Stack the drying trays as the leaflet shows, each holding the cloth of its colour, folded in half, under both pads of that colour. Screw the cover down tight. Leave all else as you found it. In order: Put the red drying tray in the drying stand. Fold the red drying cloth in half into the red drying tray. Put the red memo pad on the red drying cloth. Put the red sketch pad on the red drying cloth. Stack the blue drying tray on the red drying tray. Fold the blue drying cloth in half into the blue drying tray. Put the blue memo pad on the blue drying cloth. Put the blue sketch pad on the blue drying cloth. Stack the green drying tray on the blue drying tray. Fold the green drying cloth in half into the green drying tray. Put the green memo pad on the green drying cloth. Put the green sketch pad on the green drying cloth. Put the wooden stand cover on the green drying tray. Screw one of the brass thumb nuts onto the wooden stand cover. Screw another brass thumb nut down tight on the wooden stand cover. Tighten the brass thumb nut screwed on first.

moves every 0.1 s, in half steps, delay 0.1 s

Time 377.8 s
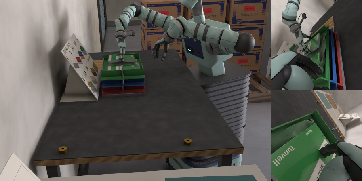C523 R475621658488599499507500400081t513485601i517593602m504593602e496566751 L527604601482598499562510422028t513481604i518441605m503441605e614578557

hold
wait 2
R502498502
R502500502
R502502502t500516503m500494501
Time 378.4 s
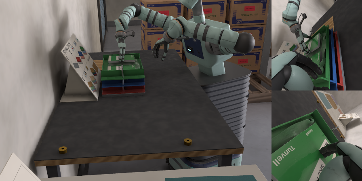C523 R475621658488599499507500400081t513485601i517593602m504593602e496566752 L527604601482598499562510422028t513481604i518441605m503441605e614578557

R504504502
R504504502
R502504502
R502504502
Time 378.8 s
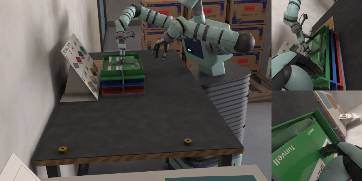C523 R475623659488599499507500400081t513486601i517593601m503593602e496567752 L527604601482598499562510422028t513481604i518441605m503441605e614578557

R502504502
R502506502
R502506502
R502504502
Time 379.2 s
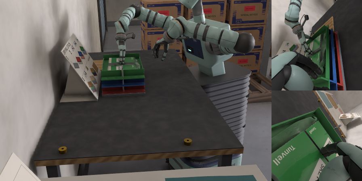C523 R475625659488599499507500400081t513486601i517593601m503593602e495568751 L527604601482598499562510422028t513481604i518441605m503441605e614578557

R502502502
R502504502
R504504502
R504504502
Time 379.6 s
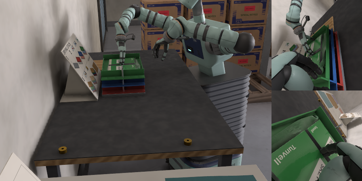C523 R475627659488599499507500400081t513486601i517593601m503593602e495568751 L527604601482598499562510422028t513481604i518441605m503441605e614578557

R502504502
R502504502
hold
R502496502
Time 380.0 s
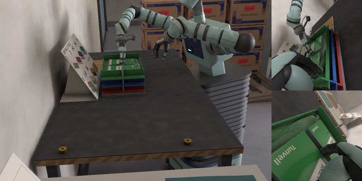C523 R475627659488599499507500400081t513486601i517593601m503593602e495569751 L527604601482598499562510422028t513481604i518441605m503441605e614578557

hold
hold
R502498502
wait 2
Rt499515503i500483504m500495500
